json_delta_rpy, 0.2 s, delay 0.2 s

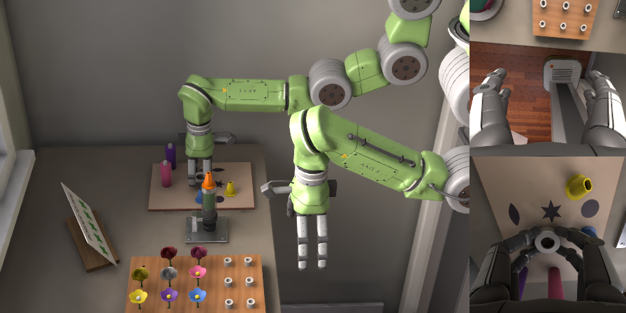R 534 -250 24, 0 0 -100, 11 99 0, 22, tips 19 -19 145, 18 19 145, -18 20 146, -18 -21 146. L 346 176 207, 0 0 -100, 0 -100 0, 126, tips 18 74 147, 18 -74 147, -18 -74 147, -18 74 147. Base. Camera 573 1171 1168, -7 -79 -60, -100 8 0

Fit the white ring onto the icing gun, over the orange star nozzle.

{"right": {"position": {"x": 0.1, "y": -0.1, "z": 15.5}, "rotation": {"roll": 0.0, "pitch": 0.0, "yaw": 3.0}, "grip": 0.06}}
